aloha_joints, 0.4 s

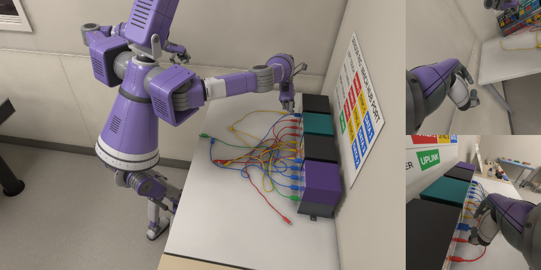R joints 115 38 -114 57 -97 111 1, 519 -432 142, 11 -35 -93, -93 -36 2, 13, tips 13 27 106, 18 65 109, 6 45 63, -10 43 57. L joints 105 81 -89 133 70 -41 22, 428 188 188, 14 -12 -98, -77 60 -19, 7, tips 17 -31 106, 18 -63 108, 6 -43 74, -10 -40 66. Torso joints 468. Base. Camera -553 -868 1041, 53 50 -69, 67 -74 -3
[1.834, 1.412, -1.552, 2.320, 1.227, -0.715, 0.378, 0.08, 0.017, -0.031, 0.106, 0.018, -0.063, 0.108, 0.006, -0.043, 0.074, -0.010, -0.040, 0.066, 2.005, 0.665, -1.987, 0.993, -1.692, 1.938, 0.024, 0.14, 0.013, 0.027, 0.106, 0.018, 0.065, 0.109, 0.006, 0.045, 0.063, -0.010, 0.043, 0.057, 0.468, 0.000, 0.000, 0.000]

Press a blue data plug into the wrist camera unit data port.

[1.839, 1.412, -1.548, 2.322, 1.230, -0.719, 0.378, 0.08, 0.017, -0.031, 0.106, 0.018, -0.063, 0.108, 0.006, -0.044, 0.075, -0.010, -0.040, 0.066, 2.147, 0.707, -2.080, 1.233, -1.568, 1.959, 0.209, 0.12, 0.018, 0.028, 0.106, 0.018, 0.066, 0.108, 0.006, 0.043, 0.073, -0.010, 0.041, 0.066, 0.467, 0.000, 0.000, 0.000]
